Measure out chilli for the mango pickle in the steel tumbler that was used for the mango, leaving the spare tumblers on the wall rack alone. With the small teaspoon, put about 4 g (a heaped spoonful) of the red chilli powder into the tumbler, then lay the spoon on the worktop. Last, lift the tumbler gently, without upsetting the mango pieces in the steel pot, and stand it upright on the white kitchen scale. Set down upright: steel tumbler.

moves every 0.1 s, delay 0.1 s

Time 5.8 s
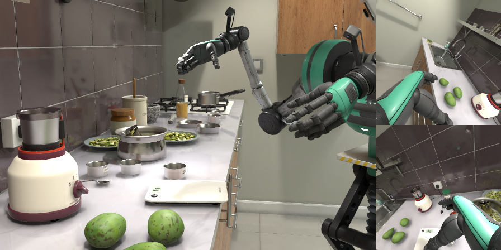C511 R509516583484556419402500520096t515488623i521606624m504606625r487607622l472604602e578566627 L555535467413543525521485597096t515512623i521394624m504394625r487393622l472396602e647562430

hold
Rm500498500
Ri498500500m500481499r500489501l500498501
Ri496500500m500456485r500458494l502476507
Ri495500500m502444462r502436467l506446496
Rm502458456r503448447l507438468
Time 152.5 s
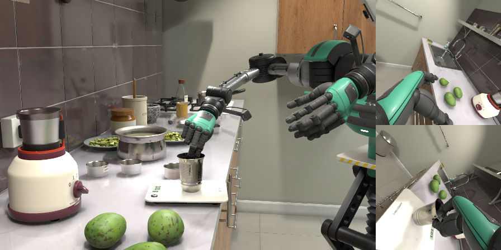C511 R504577537461590484486477404000t516539624i525551626m508552625r490543556l478542551e567522639 L555535467413543525521485597096t515512623i521394624m504394625r487393622l472396602e646562430

Rt500499500i500501500m499500500
Rm499501500
Rt500499500i500502500m500502500
Rt500499499i500502500m500503499
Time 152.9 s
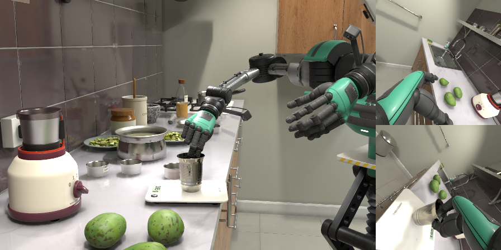C511 R504577537461590484486477404001t517537624i525552626m508553625r490543556l478542551e567522638 L555535467413543525521485597096t515512623i521394624m504394625r487393622l472396602e646562430

Rt500496500i500505500m500505500
Rt499490500i500513500m499511500r500500503l500500503
Rt499491500i500513500r500500504l501498505
Rt499496500i499508499m499506500r500499504l501497506
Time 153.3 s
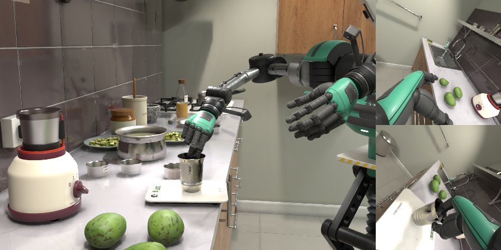C511 R504577537461590484486477404010t516533624i525557626m508559625r490543557l478542551e567522638 L555535467413543525521485597096t515512623i521394624m504394625r487393622l472396602e646562430

Rr500496505l500499503
Rr500497504l500500502
Rr500498503l500500502
Ri500499500r500500502
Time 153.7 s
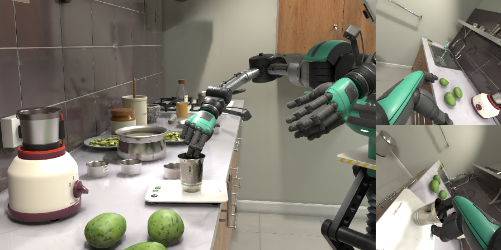C511 R504577537461590484486477404022t515528624i524565625m507565625r490540563l478540557e567522638 L555535467413543525521485597096t515512623i521394624m504394625r487393622l472396602e646562430

Rr500500502
Rl500500501
Rr500501501
hold
R500498500l501499501
R500494500
R500489500
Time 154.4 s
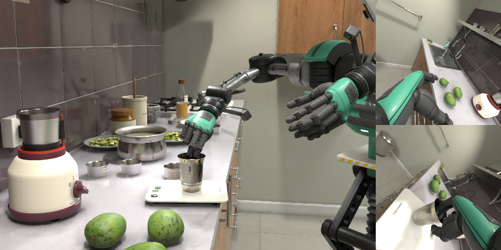C511 R504577537461591484486477404021t515529624i524564625m507565625r490540566l479539560e567522638 L555535467413543525521485597096t515512623i521394624m504394625r487393622l472396602e646562430

R500484500
R501481502
R502477505
R504475512
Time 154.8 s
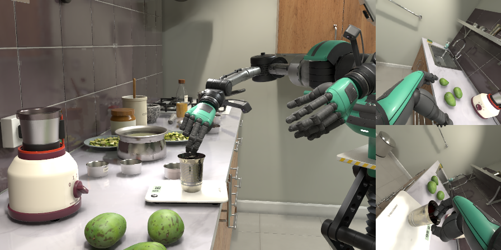C511 R504570537461590484486477404021t515529624i524564625m507565625r490540566l479539560e569522639 L555535467413543525521485597096t515512623i521394624m504394625r487393622l472396602e646562430

R506474521
R509474531
R512473538e539505514
R513473541e540509512
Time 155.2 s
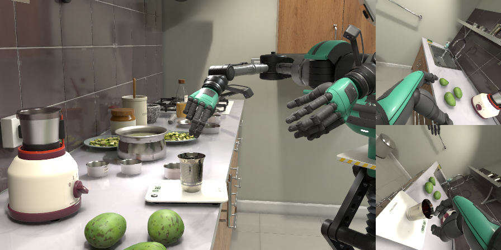C511 R507560546460590484486477404021t515529624i524564625m507565625r490540566l479539560e577521643 L555535467414543525521485597096t515512623i521394624m504394625r487393622l472396602e646562430

R512475541
R510477536
R508484529
R505489519
